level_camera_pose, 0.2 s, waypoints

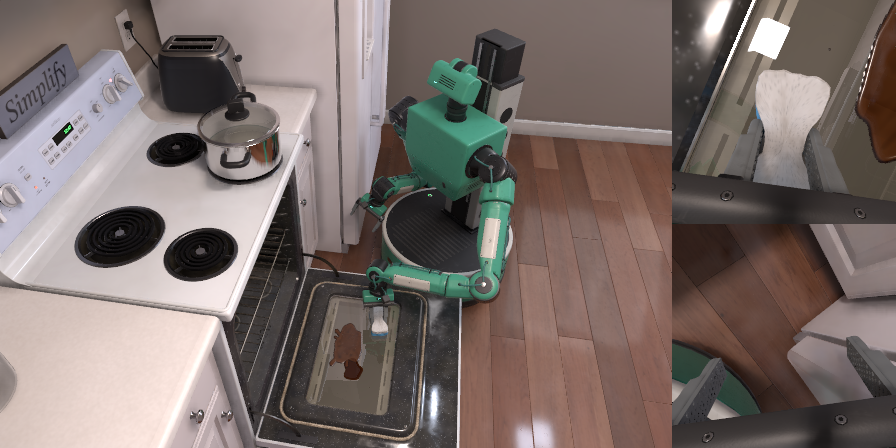R 81 1556 1683, -40 92 4, -77 -35 53, 110. L 118 1606 1189, 2 94 -34, -100 0 -6, 37. Camera 1898, -2 68 73, 100 3 0
R520889671460592504423465553110 L530901547502594466400500494037

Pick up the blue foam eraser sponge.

R520889671460592504423465554110 L529896546502594466400500494035
